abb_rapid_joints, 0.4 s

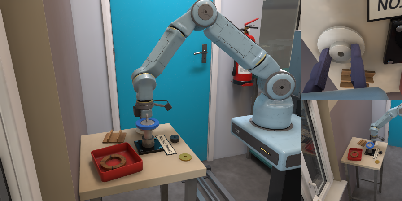R joints 20 43 19 99 -32 47 -6, 590 -62 29, 0 0 -100, -7 100 0, 32. Torso joints 512. Camera 774 805 442, -22 -92 -32, -97 25 -4
MoveAbsJ [19.5,43.4,19.0,99.2,-32.4,47.1,-6.4], vmax, fine, tool0;
g_MoveTo 32.4;
Set_torso [511.9];

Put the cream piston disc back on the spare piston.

MoveAbsJ [19.4,37.0,20.8,96.5,-31.7,57.6,-11.3], vmax, fine, tool0;
g_MoveTo 22.8;
